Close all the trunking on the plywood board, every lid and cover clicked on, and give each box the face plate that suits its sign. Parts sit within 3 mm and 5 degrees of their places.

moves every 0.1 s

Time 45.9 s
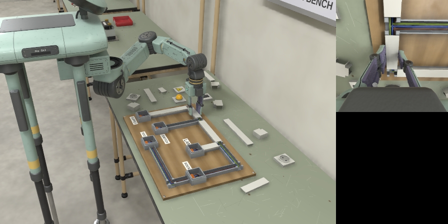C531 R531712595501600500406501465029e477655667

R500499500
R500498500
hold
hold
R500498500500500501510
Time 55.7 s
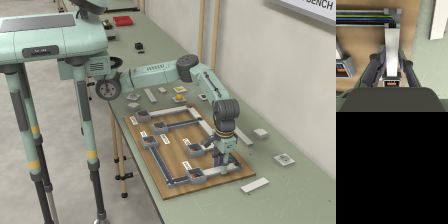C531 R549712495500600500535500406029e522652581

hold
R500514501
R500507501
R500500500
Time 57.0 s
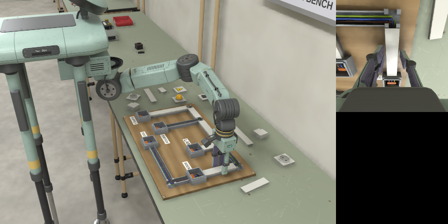C531 R549712495500600500535500406039e522651581

R501496502500501500500
R501488504500502500500
R506485517500510500500
R513488537500522500500e499494532
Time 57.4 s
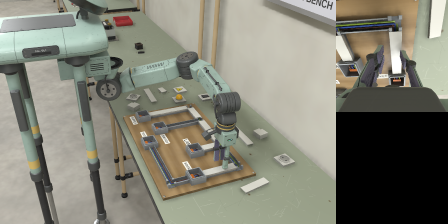C531 R551707500501600500524500403039e522650584

R518495552500529500503e499498544
R519498557500533500500e498503548
R519500557501534501500e496506545
R519500557501534501500e494507542
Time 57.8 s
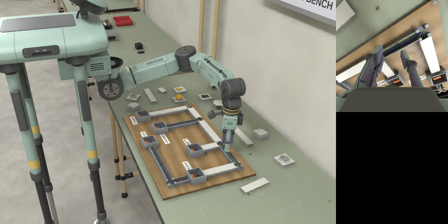C531 R559706525500600500475500403042e521651604

R519500557500534500500e492508542
R519500556500534500500e490507539
R519501557501533500500e489506535
R519501557501533500500e488508533
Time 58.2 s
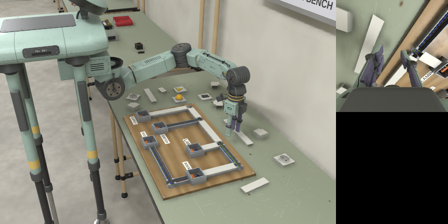C531 R568706550500600499431500428042e517654622

R519502555501533500500e489509529
R517506551501531500500e490510525
R514510541500525500500e491508520
R508512523500514500500e495507511
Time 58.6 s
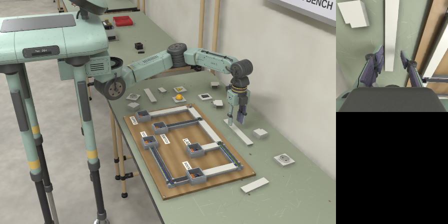C531 R575709570500600499408500461042e512658634

R503509509501506500500
R501505502
hold
R500500500
hold
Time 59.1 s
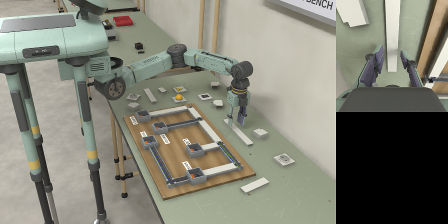C531 R575711571500600500407500464042e512659635

R502504494
R506512483
R507515481
R504513489
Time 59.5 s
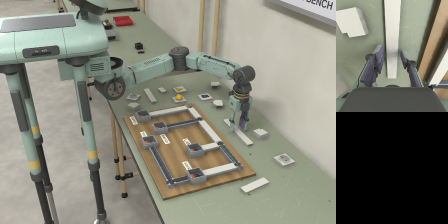C531 R577715565500600500407500464042e515662630

R501508498500500499495
hold
R500501500500500500477
R500501500
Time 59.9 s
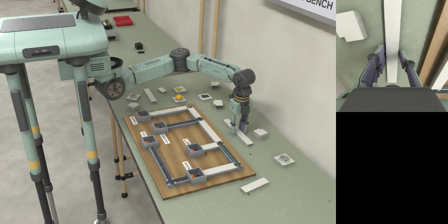C531 R578717565500600500407500464032e515663630

hold
hold
hold
hold
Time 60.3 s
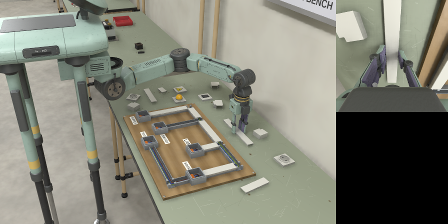C531 R578717565500600500407500464029e515663630

R499495499
R497485498
R487475491e497484500
R472469480e496480500
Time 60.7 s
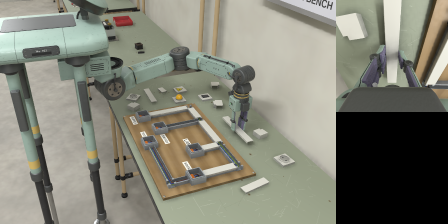C531 R575712563500600500407500464029e515660630

R458474470e497483499
R451487465e499490497
R447496462e501494495
R447499461e503495491
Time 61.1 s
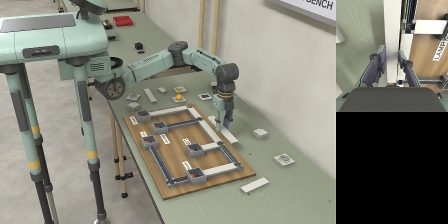C531 R554704549501600501407501464029e514654629

R448500462499501501500e505494486
R447501462e506493483
R446500461e508493477
R447500462e509494472
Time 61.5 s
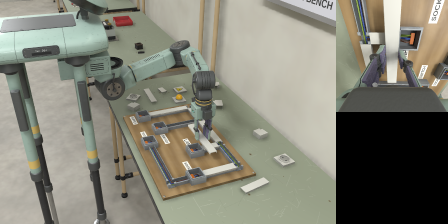C531 R531704532501600500406501465029e516651621

R447500462e509493467
R448500462500501501500e508491464
R447500462e507491459
R448501463e505491457
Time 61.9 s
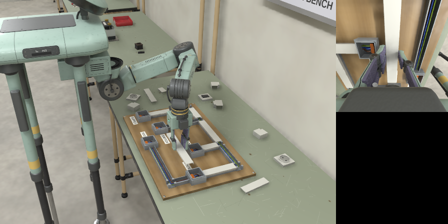C531 R508704516501600501406501465029e520647605

R455502468e503493460
R467504476e502497470
R482505487e501499484
R494507495
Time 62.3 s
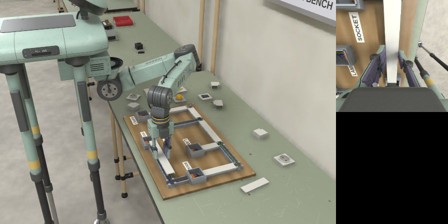C531 R493706506500600501406501465029e520644591

R499506499
hold
hold
hold
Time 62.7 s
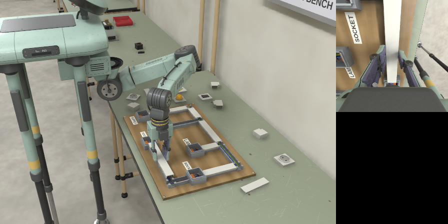C531 R492707505500600500406500465029e521645591

R500503499
R500505499
R500504501
R499502502499500500500
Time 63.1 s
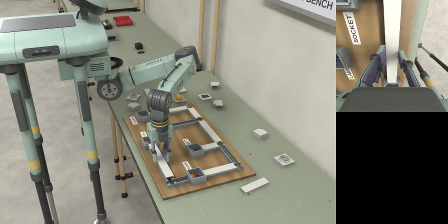C531 R492709505500600500406500466029e521646591

R499503502
R500505501
R500506500
R500507500
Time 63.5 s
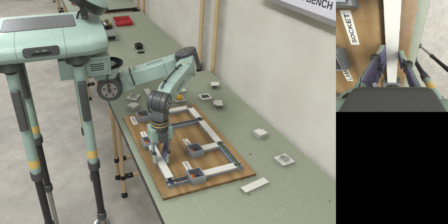C531 R492711506500600500406500465029e521647592

R500509500
R500511500
R500514500
R501516500
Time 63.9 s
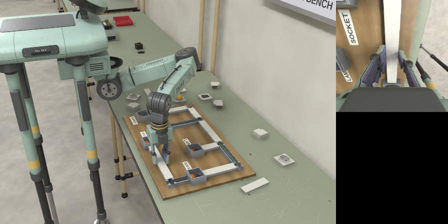C531 R492712506500600500406500466029e522647591

R501517500
R501515500
R501508500
R501500500
R501499499e499496500
